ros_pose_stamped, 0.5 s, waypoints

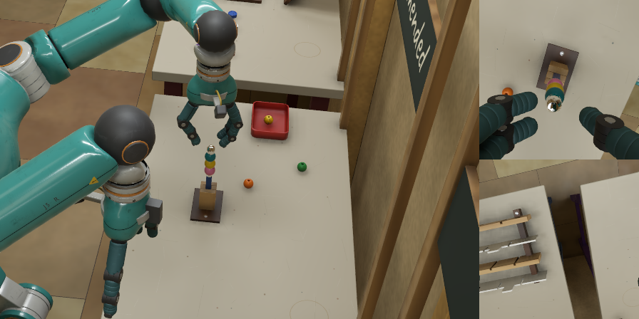R 498 -263 307, 0 0 -100, 0 100 0, 126, tips 0 -75 146, 12 74 147, -12 74 147. L 507 175 187, 1 0 -100, -92 -39 -1, 33, tips 0 25 146, 12 -25 146, -12 -25 146. Base. Camera 741 -940 1150, -11 74 -66, 97 22 8
right_pose: {position: {x: 0.4979, y: -0.2626, z: 0.3070}, orientation: {x: 0.000, y: 1.000, z: 0.001, w: 0.002}}
right_gripper: {position: 0.1261}
right_thumb: {thumb_x: 0.0000, thumb_y: -0.0749, thumb_z: 0.1456}
right_index: {index_x: 0.0115, index_y: 0.0736, index_z: 0.1467}
right_middle: {middle_x: -0.0115, middle_y: 0.0736, middle_z: 0.1467}
left_pose: {position: {x: 0.5069, y: 0.1748, z: 0.1868}, orientation: {x: -0.834, y: 0.551, z: -0.004, w: 0.001}}
left_gripper: {position: 0.0333}
left_thumb: {thumb_x: 0.0000, thumb_y: 0.0252, thumb_z: 0.1455}
left_index: {index_x: 0.0115, index_y: -0.0254, index_z: 0.1463}
left_middle: {middle_x: -0.0115, middle_y: -0.0250, middle_z: 0.1462}
base: {forward: 0.0000, left: 0.0000, turn_left: 0.000}

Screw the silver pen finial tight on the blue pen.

right_pose: {position: {x: 0.4976, y: -0.2626, z: 0.3070}, orientation: {x: 0.000, y: 1.000, z: 0.001, w: 0.002}}
left_pose: {position: {x: 0.4367, y: 0.1841, z: 0.2388}, orientation: {x: -0.837, y: 0.548, z: -0.004, w: 0.002}}
left_gripper: {position: 0.0804}
left_thumb: {thumb_x: 0.0000, thumb_y: 0.0488, thumb_z: 0.1455}
left_index: {index_x: 0.0115, index_y: -0.0487, index_z: 0.1463}
left_middle: {middle_x: -0.0115, middle_y: -0.0478, middle_z: 0.1469}
base: {forward: 0.0002, left: 0.0005, turn_left: 0.001}
